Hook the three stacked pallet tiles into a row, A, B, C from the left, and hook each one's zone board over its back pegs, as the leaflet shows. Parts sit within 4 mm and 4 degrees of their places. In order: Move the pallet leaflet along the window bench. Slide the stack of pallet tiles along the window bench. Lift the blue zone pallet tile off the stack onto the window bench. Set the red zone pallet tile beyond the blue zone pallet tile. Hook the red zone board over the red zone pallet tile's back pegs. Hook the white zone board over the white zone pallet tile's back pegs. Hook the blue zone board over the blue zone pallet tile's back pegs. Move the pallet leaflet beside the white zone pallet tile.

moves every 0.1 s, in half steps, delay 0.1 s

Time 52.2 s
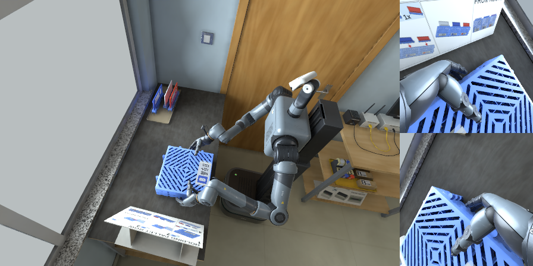C552 R514783426450537422467575557096t517487622i529605624m506603625r482605622e615774499 L504782362471553580544434560096t517513622i529394623m506401626r482396622e619757327

R500476502m500503499 L495444478m500493499
R500472500m500504499 L497436481m500493499
R500474500 L498438483500502502500
R500482494 L502456482493506511500
R498490483 L505476481485508519500
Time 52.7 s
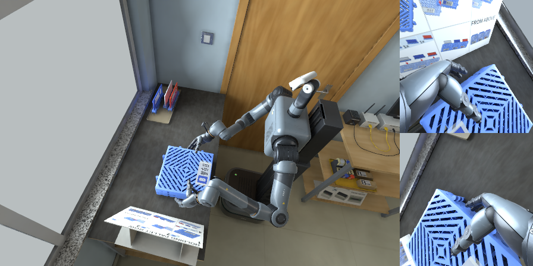C552 R514777426450537422467575557096t517487622i529605624m506607625r482607621e614774499 L503767357471553579546435561096t517513622i529394623m506393625r482393621e616753324

R496496474e486494490 L509492480482510524500
R494498468 L511498480481512526500
R493500463r500499500 L511500480481512528500
R494500459 L511500480479512528500e545502501
R494500457498500500500m500498500 L512500478479512528500
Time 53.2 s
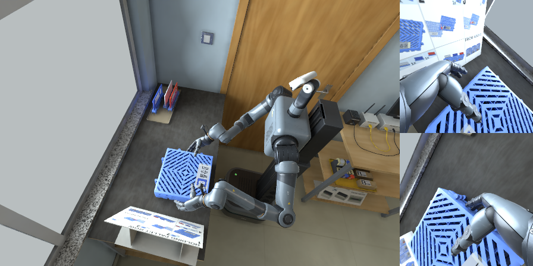C552 R513776419450537422467575557096t517487622i529605624m506608625r482608621e611772495 L505766351465559572565460564096t517513622i529394623m506393625r482393621e625753324

R494498459r500498500 L512500478481512528500
R493498461e484490480 L512502478481512528500
R493498461498500501500e476484490 L511502480479512528500
R491500461r500498501e469478499 L511502480479512528500
R493498463e467478500 L511500480481512526500
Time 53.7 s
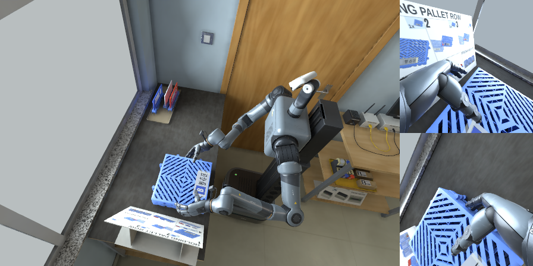C552 R511775407450536421467576556096t517487622i529605624m506607624r482607620e606770489 L508766345457563564579492561096t517513622i529394623m506393625r482393621e636754326

R495498478e479486501 L508500483486510521500
R500496494 L504502491490506514500
R502484507499500498500 L503506497
R507476514497502495500 L502510500500500502500
R507474512498502493500r500501500 L500510502
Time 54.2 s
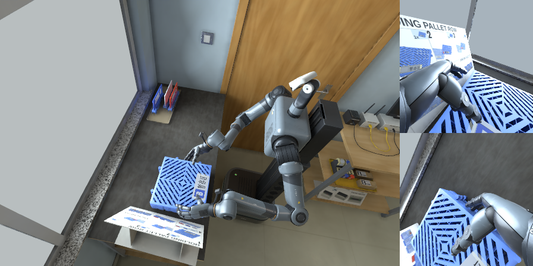C552 R511773404450536421468577556096t517487622i529605624m506607624r482606621e601766489 L509767342452563561582509556096t517513622i529394623m506393625r482393621e642754327

R507476506498502493500m500501500 L500510502
R504484501
hold
hold
hold
R500502502 L496500501504496493500
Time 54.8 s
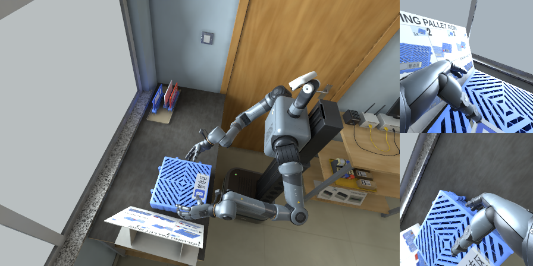C552 R512769406451537421471578555096t517487622i529605624m506607625r482607621e601766488 L509768342452563561582509556096t517513622i529394623m506393625r482393621e643755328

R500504502502498500500 L489500501510490486500
R498508501502496500500 L483498502514484479500
R498508500501496502500 L481498501515482475500
R500508500501496502500 L481496501515480473500
R501508502502496500500 L481496501517480473500
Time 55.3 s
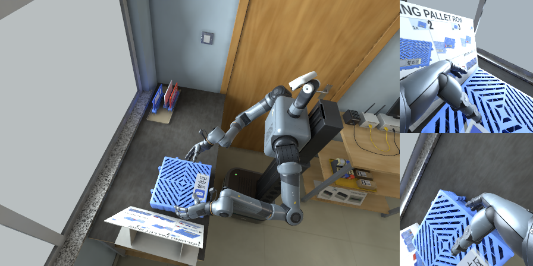C552 R512771406452537421469578555096t517487622i529605624m506607625r482607621e601766489 L506768343455564562576492564096t517513622i529394623m506393625r482393621e636757328

R501508502502496500500 L479496501517480473500
R500508500501496502500 L479498501515480473500
R500510500501494502500 L479496503515480473500
R500510502501494502500 L481498503517480473500
R500508502502496500500 L481500501515480475500
